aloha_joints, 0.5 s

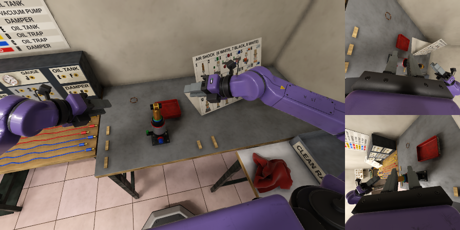R joints 62 81 122 130 79 44 49, 501 -169 264, 56 64 -53, 6 -67 -74, 28. L joints 66 72 122 131 62 61 60, 495 139 260, 55 -55 -63, 5 -73 68, 28. Torso joints 763. Base. Camera 123 -16 651, 59 -13 -80, -22 -98 0
[1.144, 1.256, 2.130, 2.294, 1.076, 1.060, 1.048, 0.30, 1.083, 1.416, 2.130, 2.275, 1.376, 0.767, 0.851, 0.30, 0.763, 0.000, 0.000, 0.000]

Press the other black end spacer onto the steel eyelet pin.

[1.250, 1.433, 2.088, 2.288, 1.081, 1.043, 0.225, 0.30, 1.232, 1.452, 2.102, 2.281, 1.126, 1.007, 0.198, 0.30, 0.763, 0.000, 0.000, 0.000]
